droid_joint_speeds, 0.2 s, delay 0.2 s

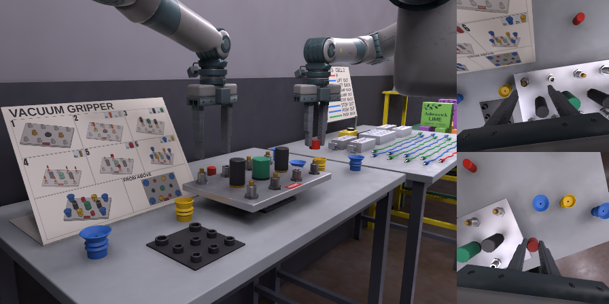R joints 76 43 -93 133 -106 88 -60, 430 -175 138, 0 -1 -100, -50 -87 1, 30. L joints 92 35 -108 114 84 -73 80, 533 144 143, 0 0 -100, 0 -100 0, 80. Torso joints 825. Base. Camera -118 797 340, 66 -72 -21, -74 -68 0

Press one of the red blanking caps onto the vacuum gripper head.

[0.05, -0.64, -0.08, -0.12, 0.03, 0.06, 0.06, 0.85, 0.08, 0.52, -0.18, 0.06, -0.03, 0.10, -0.46, 0.38, -0.006, 0.000, 0.000, 0.00]
